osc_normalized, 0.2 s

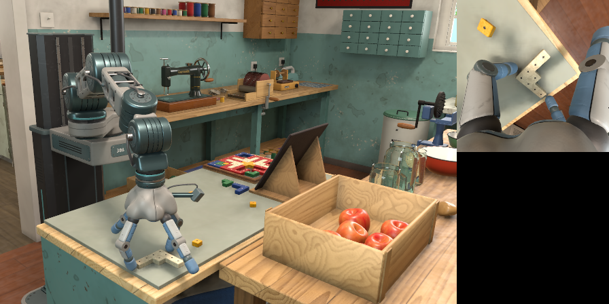R 661 -304 31, 0 0 -100, 0 -100 0, 85, tips 0 -52 158, 124 0 138, 0 52 157, -124 0 138. Base. Camera 1312 -853 507, -61 74 -28, 77 64 3

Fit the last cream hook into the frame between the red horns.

[0.000, 0.000, 0.000, 0.000, 0.000, 0.000, 0.06, 0.000, 0.016, 0.000, 0.000, 0.000, 0.000, 0.000, -0.016, 0.000, 0.000, 0.000, 0.000, 0.000, 0.000, 0.000]
